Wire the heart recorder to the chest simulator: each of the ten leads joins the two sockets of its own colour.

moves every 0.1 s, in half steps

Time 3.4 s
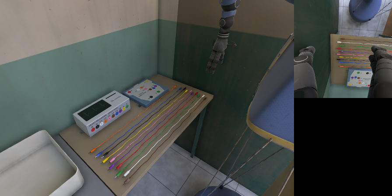C537 R611621497500600500434500425152t500408677i515590678m485590678e549458451

hold
hold
B499501500
B496508502
B490519505
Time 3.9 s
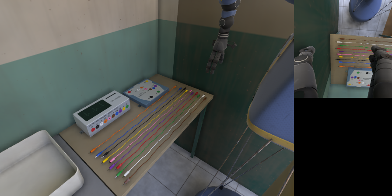C537 R610621496499600500435499424152t500408677i515590678m485590678e549457449

B483531507
B478540509
B474547511
B471552512
B470554512
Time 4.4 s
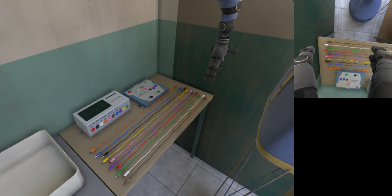C537 R599621468500600500437500422152t500408677i515590678m485590678e540457419

B471552512
B473548511
B477541510
B483532507
B489521505
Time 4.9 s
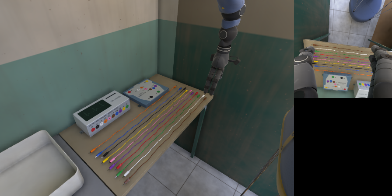C537 R590621440500600500440500420152t500408677i515590678m485590678e532457390

B495509502
hold
hold
hold
hold
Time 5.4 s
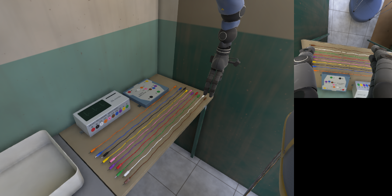C537 R589622439500600500441499420152t500408677i515590678m485590678e532457388

hold
hold
hold
hold
R500496511504498502500t500504500i500496500m500496500
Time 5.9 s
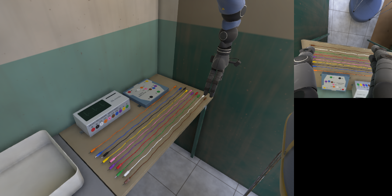C537 R589621438500600500441500420152t500408677i515590678m485590678e532457387

R494492526510494502500t500512500i500488500m500488500
R486490550516490504500t500511500i500489500m500489500
R477492571520486504500t500510499i500490499m500490499
R473492593526484506500t500507499i500490499m500490499e496514516
R469492602527482507500t500506500i500489500m500489500e497516523
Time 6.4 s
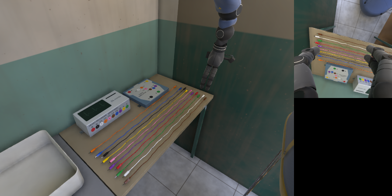C537 R585620455496599515449511415127t500424677i515573678m485573678e531459388

R468492608529480508500t500506500i500488500m500488500e496522526
R468492608530480506500t500507500i500488500m500488500e494528526
R467482606533480505500t500508500i500488500m500488500e492524518
R463472601533478505500t500508500i500488500m500488500e492524514
R462468599533476503500t500508500i500488500m500488500e492526514
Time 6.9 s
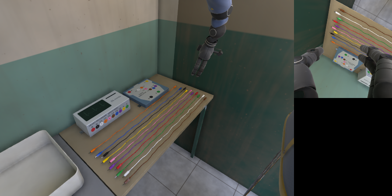C537 R576616486486591539465532412098t500435677i515555678m485555678e530463393

R461466601533476503500t500509500i500488495m500488495
R461466601533476503500t500509500i500488489m500488489
R461466601533476503500t500510500i500487483m500487483
R458458597536474502500t500510499i500489487m500489487e494530526
R455450589537474500500t500512492i500489493m500489493e494526519
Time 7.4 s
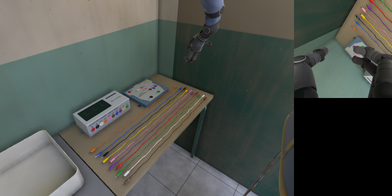C537 R565606515474576559485557420062t500449676i515534662m485534662e529469399

R452448586538474498500t500512486i500490498m500490498e494530519
R451446588539472499500t500512484i500489500m500489500e494536526
R449444583540470497500t500511489i500495500m500495500e495536528
R446442579543468496500t500508495i500495500m500495500e494542530
R443440576544468494500t500506499e492548529
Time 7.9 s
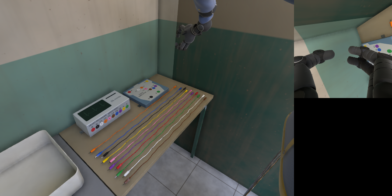C537 R551592539459554573507582443031t500468658i515522660m485522660e528476404

R441438571545468495500t500505500i500498500m500498500e493550532
R440438562546466493500t500506500e493554532
R443446550545466490500t500506500e493562532
R442450541545466490500t500502500
R442454535543466490500t500503499i500497499m500497499
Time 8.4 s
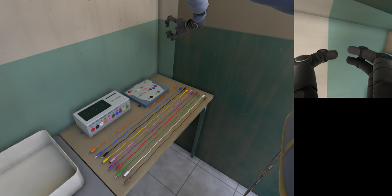C537 R535576557439529574527595485022t500476658i515520660m485520660e526491410

R446464525542464487500t500502500i500500501m500500501
R451476514540464486500t500503499i500498499m500498499
R459490505537468485500t500501500i500501500m500501500
R466496499534470486500t500500501i500501500m500501500
R478500495525478491500t500500501
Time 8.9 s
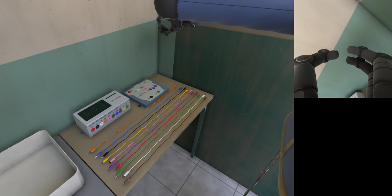C537 R521571562422517560540588527018t500478658i515519660m485519660e522523413

R489504495516486493500
hold
hold
hold
hold
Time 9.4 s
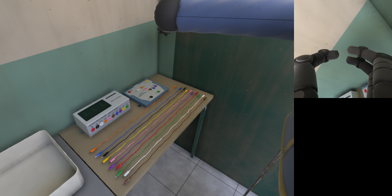C537 R520571561419516556541584535019t500478659i515520660m485520660e522530413

hold
R501494492
hold
hold
hold
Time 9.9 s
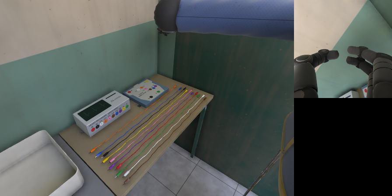C537 R520571561419516557541584535019t500478659i515520660m485520660e522530413

R500498496506494496500
R494502493512488492500
R490516492516482487500
R489526489521476481500
R493540486524474478500
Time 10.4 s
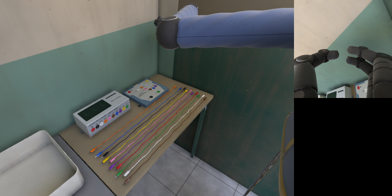C537 R517575560414519548544575549019t500478659i515520660m485520660e525551414

R499548482525472476500
R508556480522472472500
R518568477521474470500e548618505
R525576476520476467500e549610496
R535584473520478463500e555610492
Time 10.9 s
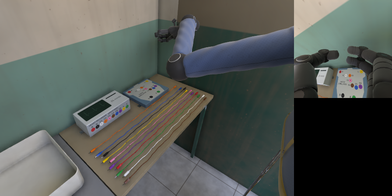C537 R519592555413538531548549573019t500478659i515520660m485520660e537586413

R544592473519478458500e567616491
R550590473517480459500e576612494
R554586473517484459500
R555582471516486461500
R554582468516486461500
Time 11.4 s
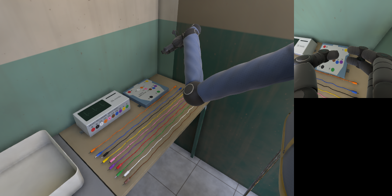C537 R532618548430567526548517586019t500478659i515520660m485520660e560620409

R554580464517486459500
R554578459517486459500
R551576454518484462500
R549576449518484462500
R546578441518482462500
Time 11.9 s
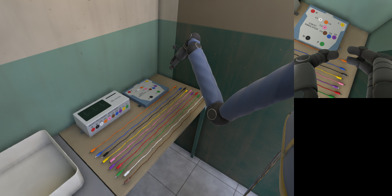C537 R546641537457585531536485592019t500478659i515520660m485520660e594647402

R544580436517480464500
R548570440516474466500
R564544461513466469500
R574526478510460470500
R578522484510456470500
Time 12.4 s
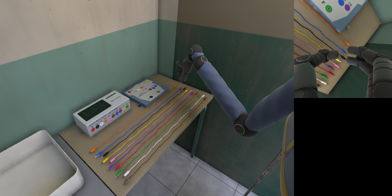C537 R562658524478591535501464593019t500478659i515520660m485520660e627659395

R579522483510456470500
R577522482510458470500
R579524483508458469500
R577526482508458469500
R572530482510458470500
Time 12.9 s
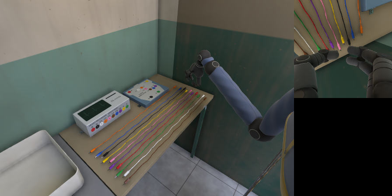C537 R583665519491592537453463580019t500478659i515520660m485520660e646662390

R564530485510462471500
R551524486507470477500
R535518488506480485500
R520510493504488491500
R508502497
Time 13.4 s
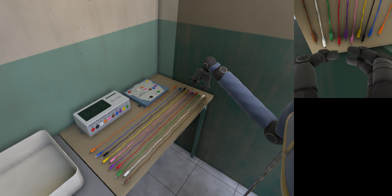C537 R596672517499591542428470563019t500478659i515520660m485520660e662663386

hold
hold
hold
R502488494
R503482493
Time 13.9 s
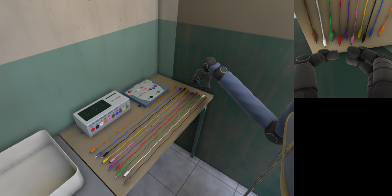C537 R596672517499591542428470563019t500478659i515520660m485520660e662663386

R500488496
R497500501
R499508502
R500508500
hold
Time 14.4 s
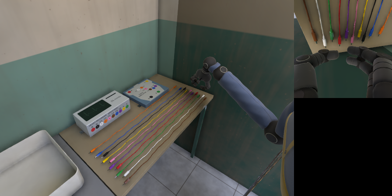C537 R596672517499591542428470563019t500478659i515520660m485520660e662663386

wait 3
R501498498
hold
hold
R499496497
hold
hold
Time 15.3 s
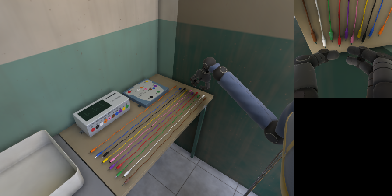C537 R595672517499591542428470563019t500478659i515520660m485520660e662663386

R504510506486498497500
R509524515473498491500
R506530518470498490500
R507530516468498489500
R509530515468498489500
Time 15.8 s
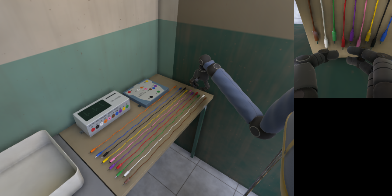C537 R598681521506598518426492566019t500478659i515520660m485520660e646661394

R509530515470498490500
R509534510480498492500
R506538507489500495500
R506534502
R503524499
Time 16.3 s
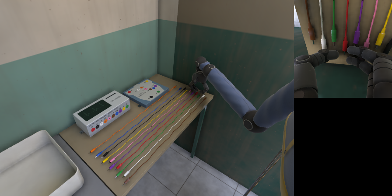C537 R600691523510599504425505566019t500478659i515520660m485520660e641658402

R494510489
R486500481
R483498478
R484498476
R484498476i500501501
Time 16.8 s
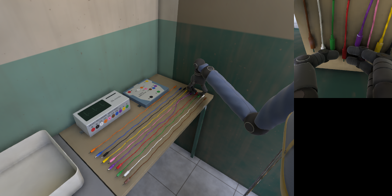C537 R596692519510599505425504566019t500478658i515519660m485520660e641659399

R484498476
R482498475
R483498478
R492492488
R501488498
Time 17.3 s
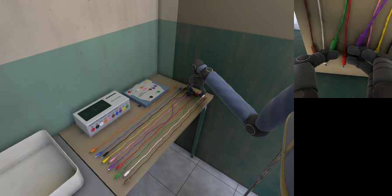C537 R592691515510599505425505566019t500478659i515520660m485520660e640660396

R508492508
R511500511
R507504505
R503506499
R500504496
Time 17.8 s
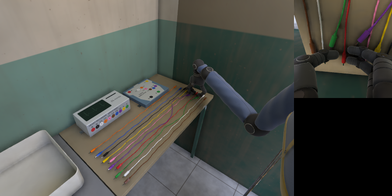C537 R594692517510599505425504566019t500478659i515520660m485520660e640660397

R502502496
hold
hold
R501504498
hold
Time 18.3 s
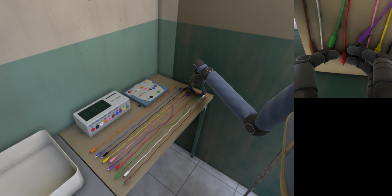C537 R594692517510599505425504566018t500478659i515519659m485520660e640660397

R502504496
hold
hold
R501502498499498497500t500501500i500501501
R499498502500498496500t500503499i500499500m500498499
Rt500505498i500498500m500496499
